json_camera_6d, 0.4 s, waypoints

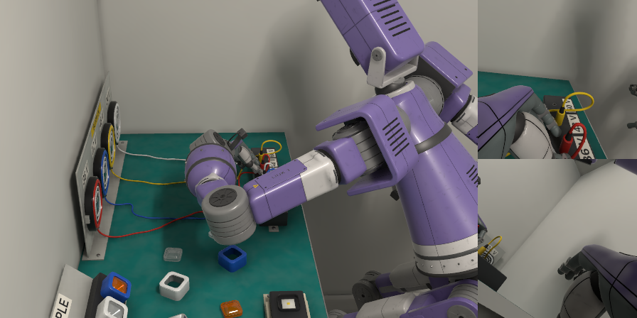R 297 -12 1827, -84 6 55, -29 -89 -35, 96, tips 15 -12 123, 21 106 124, 4 106 125, -13 107 122. L 52 20 1693, 68 56 47, 17 50 -85, 15, tips 15 -26 124, 15 -67 125, 6 -44 74, -10 -40 66. Base. Camera 954, 2 -86 -52
{"right": {"position": [0.297, -0.012, 1.827], "rotation": [-0.467, 0.450, -0.761, -0.289, -0.891, -0.349], "gripper": 0.096, "thumb": [0.015, -0.012, 0.123], "index": [0.021, 0.106, 0.124], "middle": [0.004, 0.106, 0.125], "ring": [-0.013, 0.107, 0.122]}, "left": {"position": [0.052, 0.020, 1.693], "rotation": [0.714, -0.656, -0.243, 0.172, 0.502, -0.848], "gripper": 0.015, "thumb": [0.015, -0.026, 0.124], "index": [0.015, -0.067, 0.125], "middle": [0.006, -0.044, 0.074], "ring": [-0.010, -0.040, 0.066]}, "base": [0.000, 0.000, 0.000]}

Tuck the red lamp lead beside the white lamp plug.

{"right": {"position": [0.297, -0.012, 1.827], "rotation": [-0.467, 0.450, -0.761, -0.289, -0.891, -0.349], "gripper": 0.096, "thumb": [0.015, -0.012, 0.123], "index": [0.021, 0.106, 0.124], "middle": [0.004, 0.106, 0.125], "ring": [-0.013, 0.107, 0.122]}, "left": {"position": [0.015, -0.009, 1.669], "rotation": [0.787, -0.584, -0.201, 0.163, 0.510, -0.844], "gripper": 0.026, "thumb": [0.015, -0.016, 0.125], "index": [0.015, -0.078, 0.126], "middle": [0.006, -0.044, 0.073], "ring": [-0.010, -0.040, 0.067]}, "base": [0.000, 0.000, 0.000]}
